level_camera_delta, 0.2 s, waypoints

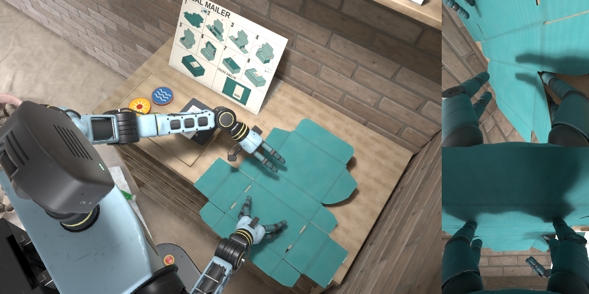R 122 1162 375, 49 56 67, -80 -1 60, 112, tips 17 -67 131, 19 66 131, -19 66 131, -19 -66 131. L 155 1116 546, 71 60 -36, -26 70 67, 80, tips 18 48 131, 19 -48 131, -19 -48 131, -19 51 131. Base. Camera 1989, -1 88 47, 100 1 0

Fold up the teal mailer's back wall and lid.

R499511499498499500500t502501501i500500500m500500500r500500500 L484489489512518490500t500500501i500500500m500500500r500497501 B500500500
